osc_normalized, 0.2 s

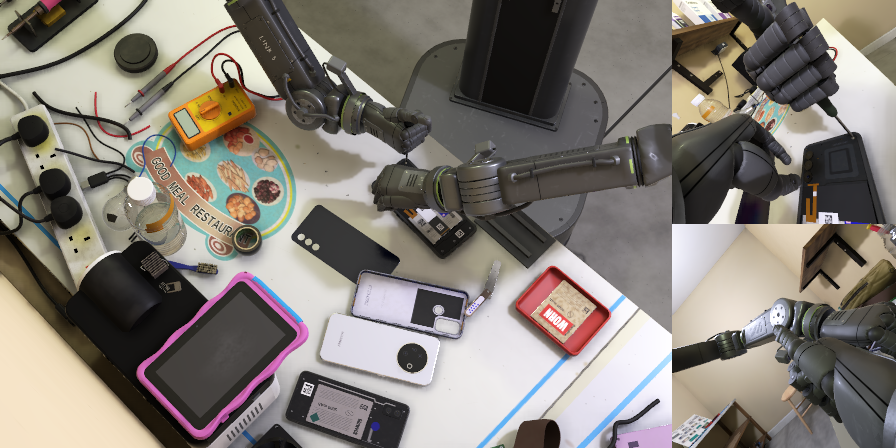R 346 -60 130, -57 82 8, 82 56 15, 0, tips 59 78 67, 19 36 49, 5 34 44, -10 33 39, -23 30 41. L 455 -99 38, 0 -21 -98, 0 98 -21, 6, tips 12 -26 105, 13 -52 105, 5 -37 62, -8 -34 56, -18 -33 50. Base. Camera 1045 67 1380, -36 -16 -92, -34 94 -3

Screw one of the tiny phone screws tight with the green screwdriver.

[0.033, 0.024, -0.002, -0.004, -0.002, -0.215, 1.00, 0.000, 0.000, 0.000, 0.000, 0.000, 0.000, 0.000, 0.000, 0.000, 0.000, 0.000, 0.000, 0.000, 0.000, 0.000, 0.000, 0.000, 0.000, 0.000, 0.000, 0.000, 0.85, 0.000, 0.000, 0.000, 0.000, 0.000, 0.000, 0.000, 0.000, 0.000, 0.000, 0.000, 0.000, 0.000, 0.000, 0.000, 0.000, 0.000, 0.000]
